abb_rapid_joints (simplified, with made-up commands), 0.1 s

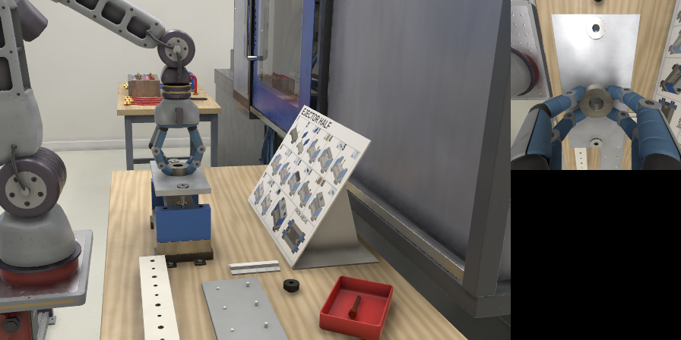R joints 2 -12 131 0 61 -3, 610 -11 1025, 0 0 -100, 100 2 0, 29, tips 19 -22 146, 18 23 146, -18 22 146, -18 -21 146. Torso joints 322. Base. Camera 504 -1166 1353, 23 93 -28, 97 -23 2
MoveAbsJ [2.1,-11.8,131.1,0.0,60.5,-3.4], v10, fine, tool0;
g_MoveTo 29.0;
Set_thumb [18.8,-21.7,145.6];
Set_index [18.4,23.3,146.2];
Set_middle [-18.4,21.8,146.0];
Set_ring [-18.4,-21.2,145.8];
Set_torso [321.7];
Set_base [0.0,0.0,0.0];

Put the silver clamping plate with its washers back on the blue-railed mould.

MoveAbsJ [2.1,-11.7,131.2,0.0,60.3,-3.9], v20, fine, tool0;
g_MoveTo 13.9;
Set_thumb [17.5,13.5,126.5];
Set_index [20.4,-27.7,113.2];
Set_middle [-16.4,-27.3,113.0];
Set_ring [-16.4,26.8,113.8];
Set_base [0.0,-0.2,0.0];
